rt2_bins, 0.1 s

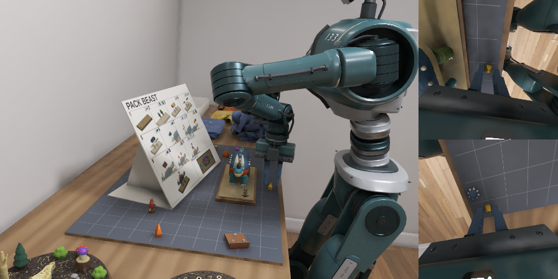R 252 -364 49, 0 2 -100, 100 0 0, 22. L 227 12 35, 0 0 -100, -99 17 0, 22. Base. Camera 281 1112 461, 12 -95 -28, -99 -15 7

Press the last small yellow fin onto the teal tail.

0 128 128 128 128 128 128 204 127 128 124 128 128 128 205 128 128 128
